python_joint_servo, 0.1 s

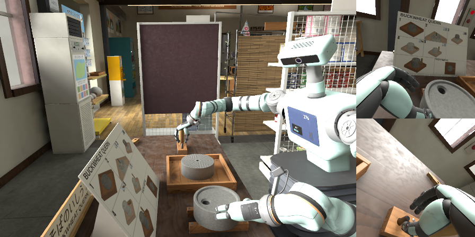R joints 64 68 -44 105 77 -100 102, 603 -304 69, 0 0 -100, 92 -40 0, 26, tips 13 20 104, 18 58 106, 3 59 105. L joints 32 58 10 89 117 -80 51, 580 353 123, 1 -82 -58, -99 -7 8, 45, tips 12 -10 104, 18 -69 105, 4 -68 105. Torso joints 147. Base. Camera 784 857 517, -13 -96 -26, -99 14 -2
right.servo_j([1.118, 1.189, -0.763, 1.836, 1.337, -1.747, 1.785])
right.gripper.move(0.026)
right.move_thumb(0.013, 0.020, 0.104)
right.move_index(0.018, 0.058, 0.106)
right.move_middle(0.003, 0.059, 0.105)
left.servo_j([0.557, 1.008, 0.176, 1.545, 2.048, -1.402, 0.894])
left.gripper.move(0.045)
left.move_thumb(0.012, -0.010, 0.104)
left.move_index(0.018, -0.069, 0.105)
left.move_middle(0.004, -0.068, 0.105)
torso.move(0.147)
base.move(0.000, 0.000, 0.000)

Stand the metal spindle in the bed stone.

right.servo_j([1.087, 1.173, -0.773, 1.828, 1.288, -1.711, 1.780])
left.gripper.move(0.046)
left.move_middle(0.003, -0.068, 0.105)
